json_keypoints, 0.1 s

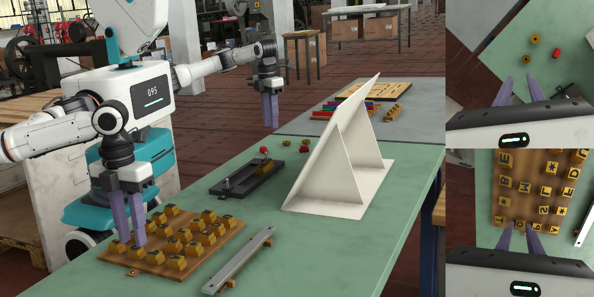R 338 -442 47, 1 0 -100, 99 -12 1, 33. L 381 354 73, 0 1 -100, 76 -66 -1, 38. Camera 908 -1158 496, -41 86 -30, 91 40 -10
{"right": {"points": [337.7, -442.2, 167.2, 311.9, -439.3, 47.1, 364.9, -445.4, 47.4]}, "left": {"points": [381.4, 353.5, 192.8, 402.8, 335.2, 72.6, 359.1, 373.1, 73.0]}}

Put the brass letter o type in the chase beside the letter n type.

{"right": {"points": [338.3, -442.2, 162.7, 311.9, -439.4, 42.7, 364.9, -445.3, 42.8]}, "left": {"points": [381.4, 353.4, 192.9, 402.8, 335.1, 72.7, 359.0, 373.0, 73.1]}}
